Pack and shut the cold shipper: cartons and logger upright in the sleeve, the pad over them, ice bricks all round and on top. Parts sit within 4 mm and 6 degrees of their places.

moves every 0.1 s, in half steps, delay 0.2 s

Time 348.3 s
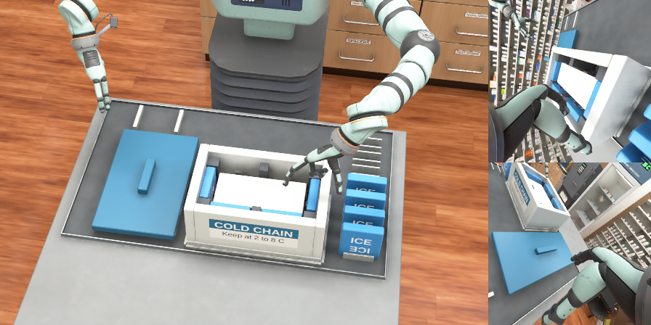C549 R410839594500600500529500404081t513484601i517593603m503595603e379790686 L541845530501591459596488475064t509505604i516471561m503387598e600808601

L589498551520498498500
L588500550523498498500
L584504548521498500500
L572522541517498498500
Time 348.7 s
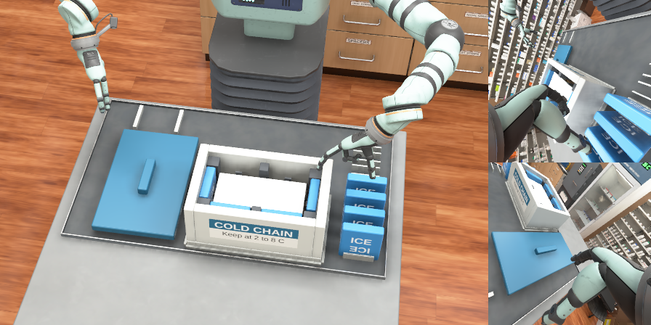C549 R410839594500600500529500404081t513484601i517593603m503595603e379790686 L560845541502596472596491475064t509505604i516471561m503387598e613807609

L555540531513500499500
L532544520508500500500
L514538509
L503520503
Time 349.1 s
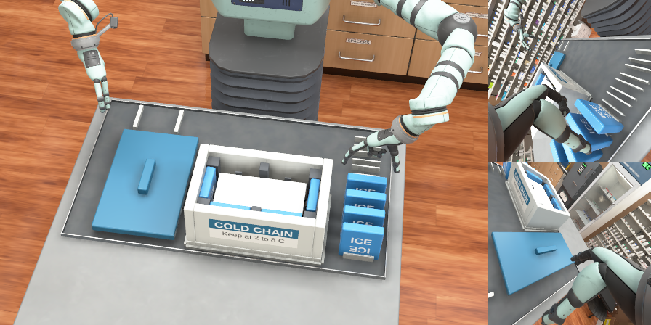C549 R410839594500600500529500404081t513484601i517593603m503595603e379790686 L572852548502598481596493475064t509505604i516471561m503387598e620809614

L500504503
hold
hold
hold
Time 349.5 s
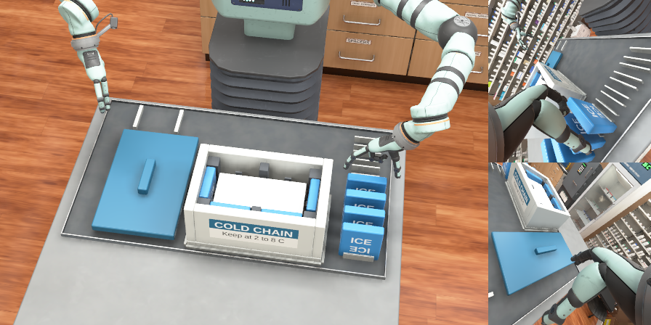C549 R410839594500600500529500404081t513484601i517593603m503595603e379790686 L572855548502598482596493475064t509505604i516471561m503387598e620811614

hold
L499498501
hold
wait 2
L501496501
